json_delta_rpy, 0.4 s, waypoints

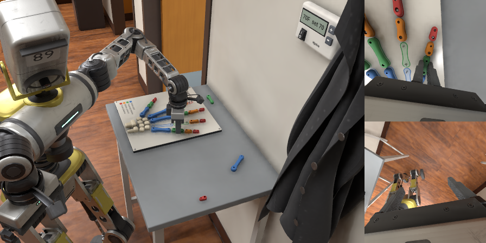R 264 -305 295, 0 0 -100, 0 -100 0, 110. L 280 390 27, 1 0 -100, 33 -94 0, 11. Base. Camera 668 -577 910, -28 73 -63, 93 37 1

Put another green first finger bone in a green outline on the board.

{"right": {"position": {"x": -0.3, "y": 0.1, "z": 0.1}}, "left": {"position": {"x": 0.0, "y": 0.0, "z": -1.0}, "rotation": {"roll": 0.1, "pitch": -0.1, "yaw": 0.0}, "grip": 0.21}}
